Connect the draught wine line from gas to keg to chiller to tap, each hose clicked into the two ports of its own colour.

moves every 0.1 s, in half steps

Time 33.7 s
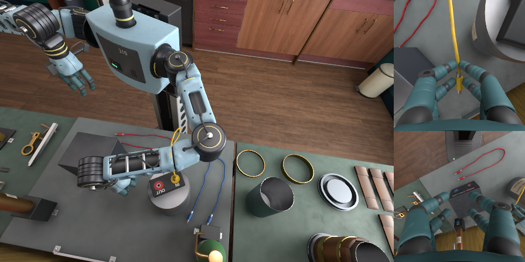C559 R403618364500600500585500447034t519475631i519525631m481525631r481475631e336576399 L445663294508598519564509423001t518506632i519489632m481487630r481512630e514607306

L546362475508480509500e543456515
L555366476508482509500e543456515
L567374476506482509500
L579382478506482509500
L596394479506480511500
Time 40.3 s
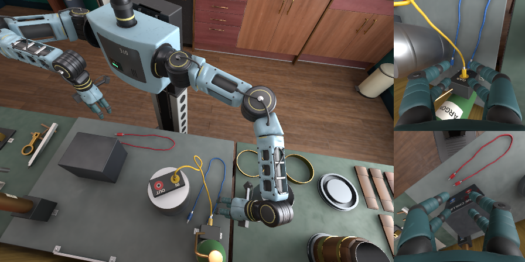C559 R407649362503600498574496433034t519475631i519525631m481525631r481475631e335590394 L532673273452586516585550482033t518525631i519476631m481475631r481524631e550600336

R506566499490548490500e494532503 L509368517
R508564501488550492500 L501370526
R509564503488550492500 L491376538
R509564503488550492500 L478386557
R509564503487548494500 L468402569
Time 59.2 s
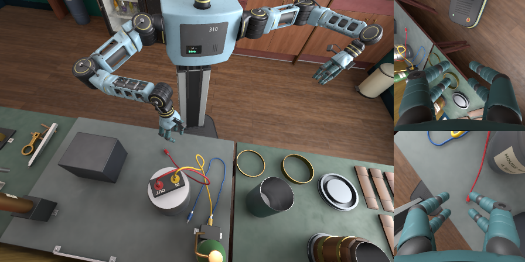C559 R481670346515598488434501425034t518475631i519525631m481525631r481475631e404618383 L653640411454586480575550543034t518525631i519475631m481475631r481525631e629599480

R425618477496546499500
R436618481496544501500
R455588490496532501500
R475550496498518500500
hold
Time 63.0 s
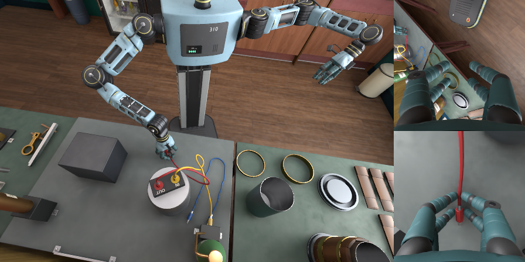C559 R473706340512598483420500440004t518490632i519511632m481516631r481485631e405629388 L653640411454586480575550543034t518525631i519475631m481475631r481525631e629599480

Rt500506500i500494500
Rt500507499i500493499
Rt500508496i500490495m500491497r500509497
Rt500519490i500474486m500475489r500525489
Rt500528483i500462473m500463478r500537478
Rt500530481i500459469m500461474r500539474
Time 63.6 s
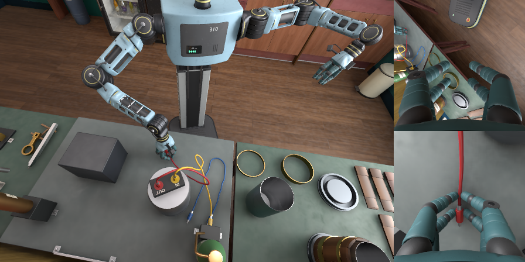C559 R473706340512598483420500440003t518491633i519510632m481514631r481487631e405629388 L653640411454586480575550543034t518525631i519475631m481475631r481525631e629599480

R498476502r500538474
R498432502
R498414502
R498434502
hold
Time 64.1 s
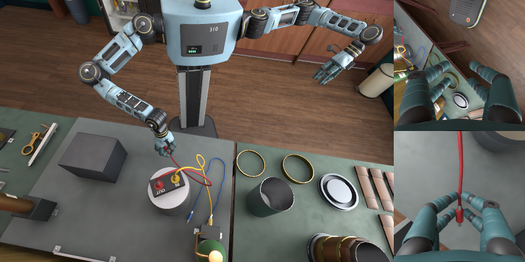C559 R473696340512598483420499441003t518491632i519510632m481513631r481488631e403625388 L653640411454586480575550543034t518525631i519475631m481475631r481525631e629599480

hold
hold
hold
R496484503503486495500
R491472504507470493500
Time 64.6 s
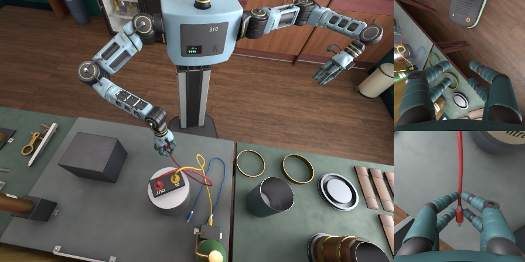C559 R473694340513598484421500439003t518491632i519510632m481513631r481488631e402625388 L653640411454586480575550543034t518525631i519475631m481475631r481525631e629599480

R479468508511458492500
R468474512513454492500
R460486515515454491500
R456494518515452491500
R455498518515452493500
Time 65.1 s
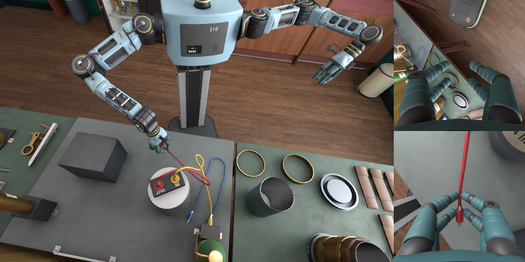C559 R468690343521598497443510419003t518491632i519510632m481513631r481488631e398620391 L653640411454586480575550543034t518525631i519475631m481475631r481525631e629599480

R453500521515452495500
R453502521515452495500
R453504521515452495500
R453506521516452497500
R455506520516452499500e501496496
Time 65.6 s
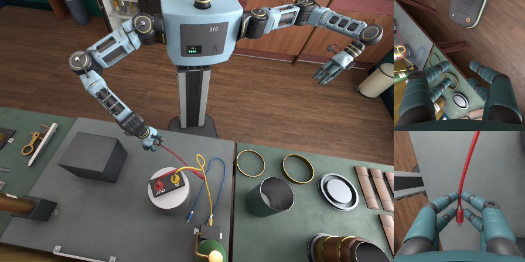C559 R458690347522596515473521406003t518491632i519510632m481513631r481488631e396618393 L653640411454586480575550543034t518525631i519475631m481475631r481525631e629599480

R457506520516452499500e504496491
R457506520516452501500
R457506520514452501500
R455506520515452503500
R455506520515454503500
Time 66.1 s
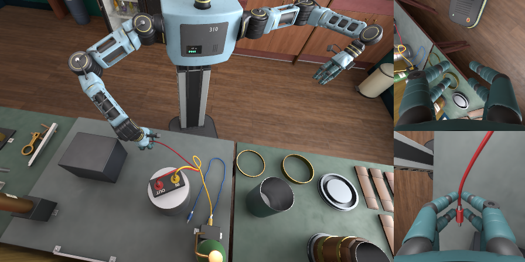C559 R450692351514594532505531405003t518491632i519510632m481513631r481488631e397618392 L653640411454586480575550543034t518525631i519475631m481475631r481525631e629599480

R455506520515454505500
R457506522515452505500
R457506522516452507500
R457506522514452508500
R457506522514452510500
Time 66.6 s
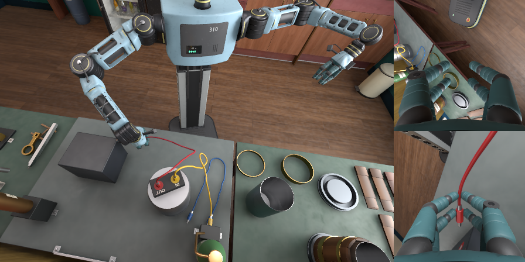C559 R441693356498590543533541415003t518491632i519510632m481513631r481488631e398619390 L653640411454586480575550543034t518525631i519475631m481475631r481525631e629599480

R457506522512452510500
R457506522512452510500
R457506522512452512500
R457506522512454512500
R457506522510454512500
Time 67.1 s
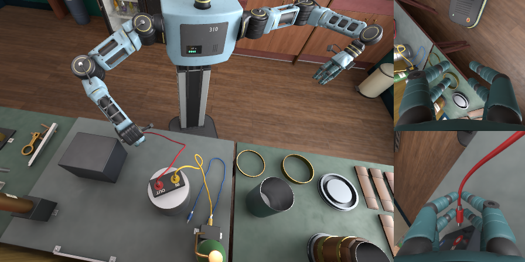C559 R432694360477585547555551434003t518491632i519510632m481513631r481488631e399620389 L653640411454586480575550543034t518525631i519475631m481475631r481525631e629599480

R458506524510452512500
R458506524509452515500
R458506524507452515500
R457506522507452515500
R455508520507452515500
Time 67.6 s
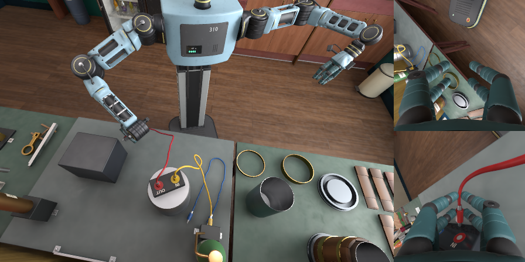C559 R423696364454579540568560458003t518491632i519510632m481513631r481488631e398620391 L653640411454586480575550543034t518525631i519475631m481475631r481525631e629599480

R455508518505452515500
R454508514505454515500
R462506501503454516500e496494503
R471504487503456516500
R483500485500466510500
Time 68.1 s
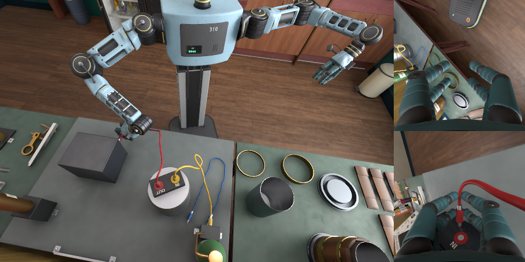C559 R414697365435572525571569483003t518491632i519510632m481513631r481488631e397619392 L653640411454586480575550543034t518525631i519475631m481475631r481525631e629599480

hold
R495500497
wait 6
R498500502
hold
hold
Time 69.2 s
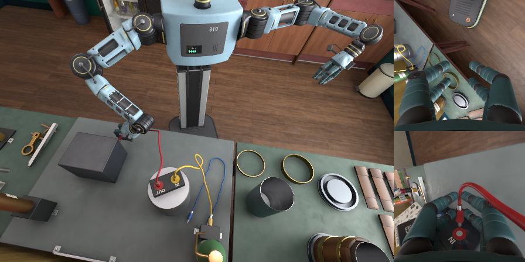C559 R413697364432571519570570489003t518491632i519510632m481513631r481488631e397619392 L653640411454586480575550543034t518525631i519475631m481475631r481525631e629599480

R498500488500502502500
R496498476502504502500
R497498470
R495498474500504500500
R496500476
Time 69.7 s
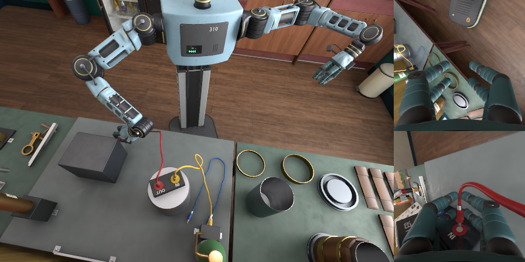C559 R413697360432570521569571489003t518491632i519510632m481513631r481488631e399620390 L653640411454586480575550543034t518525631i519475631m481475631r481525631e629599480

R494500479
R495500485
hold
hold
hold
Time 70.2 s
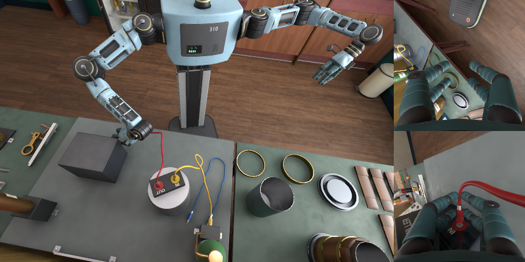C559 R412697357432570521569571488003t518491633i519510632m481513631r481488631e400620389 L653640412454586480575550543034t518525631i519475631m481475631r481525631e629599480

hold
R497500492
R495500485
R495500481
R494500479
R494500479
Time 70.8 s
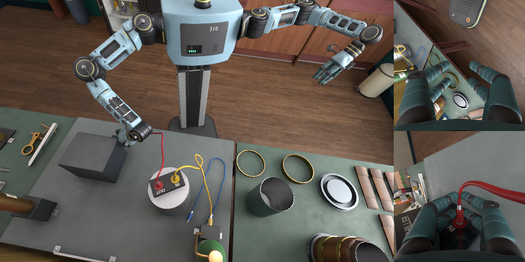C559 R412697355432570521569571488003t518491633i519510632m481513631r481488631e401621388 L653640412454586480575550543034t518525631i519475631m481475631r481525631e629599480

R494500477
hold
hold
R498500500
R498500513
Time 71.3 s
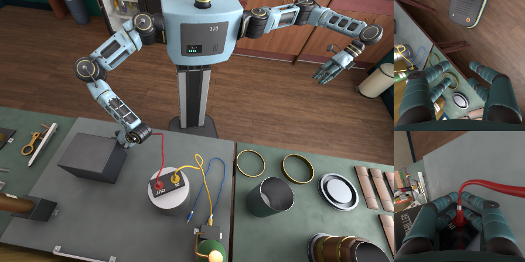C559 R412697353432570521569571488003t518491633i519510632m481513631r481488631e401621388 L653640412454586480575550543034t518525631i519475631m481475631r481525631e629599480

R499500514
hold
hold
hold
hold
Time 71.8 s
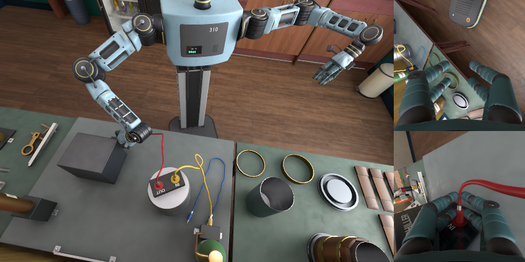C559 R412697353432570520570571488003t518491633i519510632m481513631r481488631e400620388 L653640411454586480575550543034t518525631i519475631m481475631r481525631e629599481

hold
hold
R499500504
R498500498
R497500496
hold
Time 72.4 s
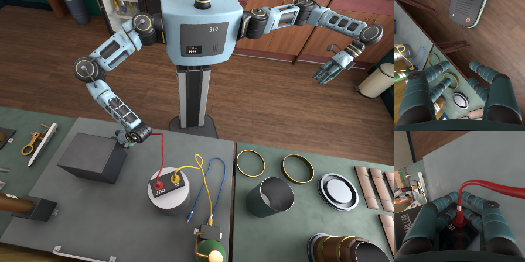C559 R412697353432570521569571488003t518491633i519510632m481513631r481488631e401621388 L653640411454586480575550543034t518525631i519475631m481475631r481525631e629599481

hold
hold
R495500497
R495500495500498498500
R494500491498498488500
R492498489496500476500
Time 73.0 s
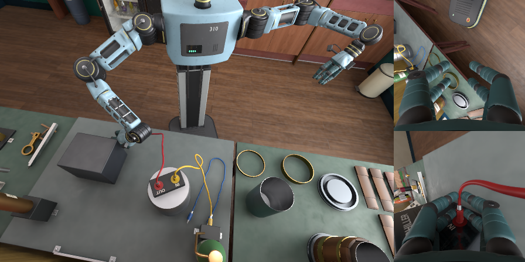C559 R412697353433571521571570488003t518491633i519510632m481513631r481488631e401620388 L653640412454586480575550543034t518525631i519475631m481475631r481525631e629599480

R492498487494500469500
R492498489492500465500
R492498491492500469500
R493498493495500474500
R495500493497500482500
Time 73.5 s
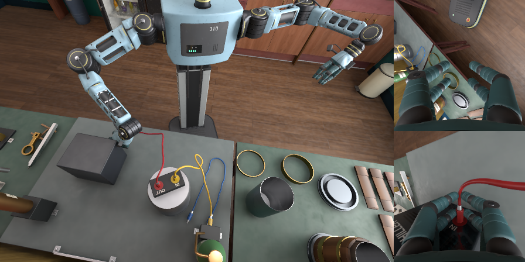C559 R411696352449584518583554486003t518491632i519510632m481513631r481488631e395616394 L653640412454586480575550543034t518525631i519475631m481475631r481525631e629599480

R495500495
hold
hold
hold
hold
hold
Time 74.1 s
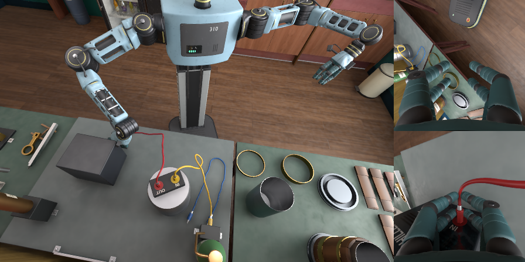C559 R411696352452586517585550485003t518491633i519510632m481513631r481488631e394615395 L653640411454586480575550543034t518525631i519475631m481475631r481525631e629599480

R498500502
R499500506
hold
hold
R499500506
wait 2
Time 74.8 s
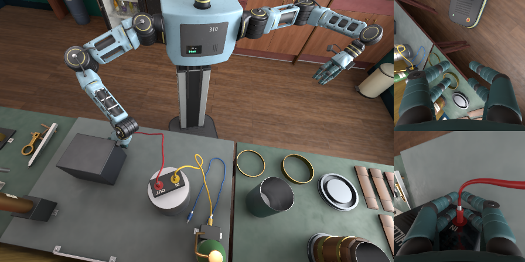C559 R411696352452586517585550485003t518491633i519510632m481513631r481488631e394615395 L653640411454586480575550543034t518525631i519475631m481475631r481525631e629599480

hold
Rt500526483i500463474m500466478r500534478 L461510476501508496500t500496500i500505500m500504500r500495500
R503494506t500511492i500481488m500482490r500518490 L424522453503516491500
R521466513t500491498i500506498m500503499r500496499 L393532434504524489500t500496500i500504500m500504500r500496500
R541430523t500485499i500515499m500511500r500488500 L381536426504526487500i500505499m500505499r500495499
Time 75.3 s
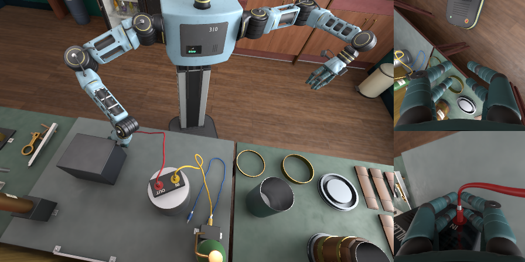C559 R413694353453586517585550485006t518488630i519510630m481514630r481487630e393614396 L642643404456589486581546537026t518521631i519479631m481479631r481521631e630599480

R556398531500500498500t500483500i500518500m500513500r500486500 L379540426504526487500t500490497i500515495m500515495r500485495
R559382534499502494500t500489501i500514501m500511501r500489501 L381542428502526487500t500497500i500506499m500505499r500494499
R554376529495506485500t500496500i500506500 L379544424502528487500t500501501i500497501m500497501r500503501
R547374526492510477500m500501500r500499500 L376544423502528487500
R547374522491512471500t500501500 L376544423499528486500
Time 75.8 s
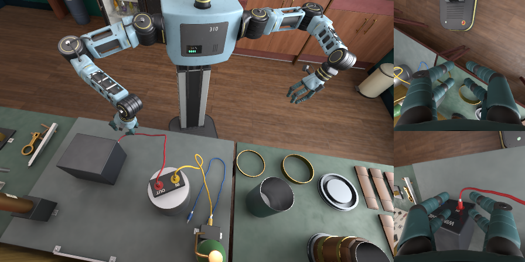C559 R424671358461591515589542481035t518474631i519526631m481525631r481475631e390608399 L618652389463593496590536522021t518520631i519482631m481481630r481518630e634598469

R552376519488514468500 L377542425499526486500
R565382513488514468500 L377542425498526486500
R578392506486514466500 L377542425498526486500
R595406497486514466500 L376544423498526486500
R606418489486514466500e518490462 L376544423498526486500e489518358
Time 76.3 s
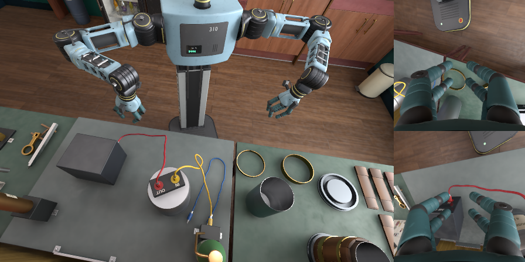C559 R440649359483598508593519469034t518475631i519526631m481525631r481475631e388602402 L594661374473596502596527505023t518520631i519480631m481480631r481520631e636602447

R613430484484514466500 L376544423498528486500
R611438482484512468500 L379542424498528486500
R583456487488508478500 L379542424496528487500
L377544425494526487500
R520490500499502492500 L377544425494526487500e419520366
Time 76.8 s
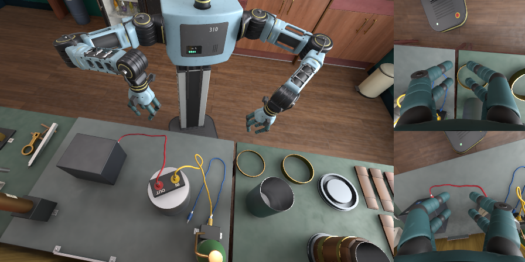C559 R457640355498600500593502463034t518475631i519526631m481525631r481475631e393602393 L570670358483598505597518486023t518520631i519480631m481480631r481520631e628606418

L375544427493526485500e406520373
L377544427493526485500e396518383
L377544427492526487500e383520391
L379546426492528487500
L381550428492528487500
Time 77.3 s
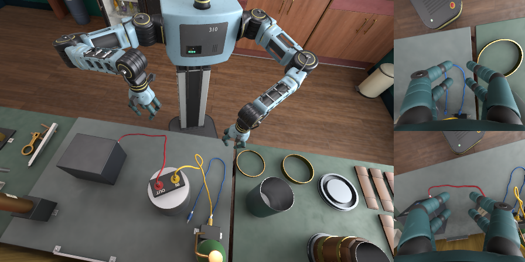C559 R457640355500600500593500462034t518475631i519526631m481525631r481475631e393602393 L546680343493600504594508468024t518520631i519480631m481480631r481520631e607610395

L390560432492528487500
L402566442490526488500
L432552461
L464530480493510495500
hold
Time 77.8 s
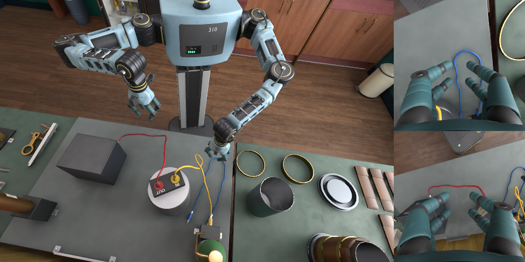C559 R457640355500600500593500462034t518475631i519526631m481525631r481475631e393602393 L531690333500600501589500455024t518520631i519480631m481480631r481520631e585615385

hold
hold
hold
hold
hold
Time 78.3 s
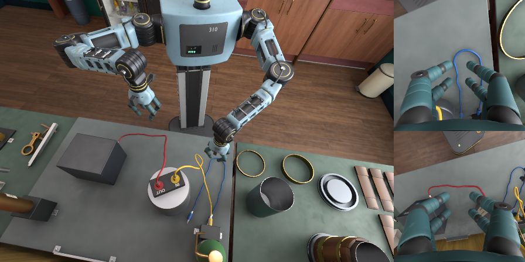C559 R457640355500600500593500462034t518475631i519526631m481525631r481475631e393602394 L531690333500600500589500455024t518520631i519480631m481480631r481520631e585616385

R502498502
R504496501
hold
hold
hold
L487528496
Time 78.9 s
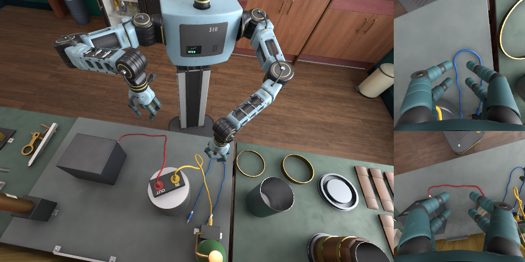C559 R457639355500600500593500462034t518475631i519526631m481525631r481475631e393602393 L531690333500600500589500455024t518520631i519480631m481480631r481520631e585616385

L476558490
R501500504 L474584488
L480592491
L491580497
L498560502
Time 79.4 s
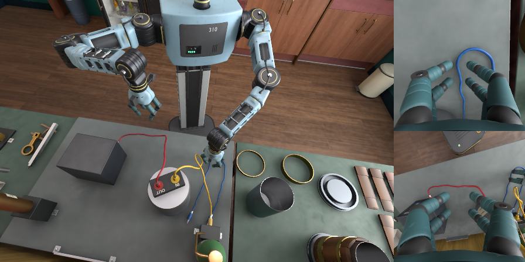C559 R457640355500600500593500462034t518475631i519526631m481525631r481475631e393602393 L527704331500600500589500455024t518520631i519480631m481480631r481520631e575623386

L502536502
hold
L502506502500500500500
hold
hold
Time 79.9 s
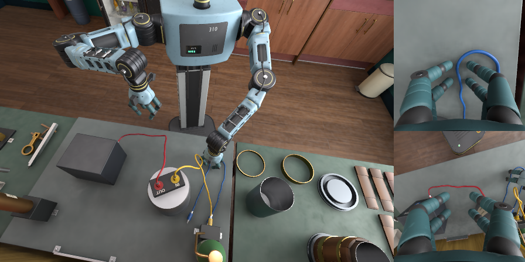C559 R457640356500600500593500462034t518475631i519526631m481525631r481475631e393602393 L527708331500600500589500455023t518520631i519480631m481480631r481520631e572626386

hold
Lt500495500i500504500m500504500r500496500
hold
Lr500496500
Lt500495500i500505500m500504500r500496500
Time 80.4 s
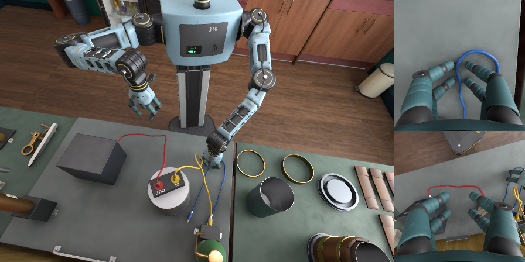C559 R457640355500600500593500462034t518475631i519526631m481525631r481475631e393602393 L527708331501600500589500455017t518517631i519483631m481483631r481516631e572626386

Lt500495500m500504500r500496500
Lt500495500i500504500m500504500r500496500
Lt500495500i500505500m500504500r500496500
Lt500495500m500504500r500496500
Lt500495500i500505500m500504500r500496500
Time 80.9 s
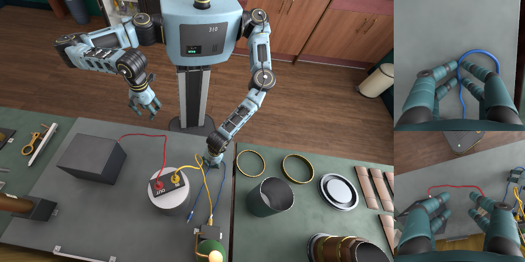C559 R457640355500600500593500462034t518475631i519526631m481525631r481475631e393602393 L527708331501600500589499455006t518512631i519489631m481488631r481511631e572626386

Lt500494500i500505500m500504500r500496500
Lt500494500i500505500m500504500r500496500
Lt500494500i500505500m500504500r500495500
Lt500493499i500506499m500504500r500495500
L499506504t500493499i500507499m500505500r500494500
Lt500492499i500503499m500506500r500493499
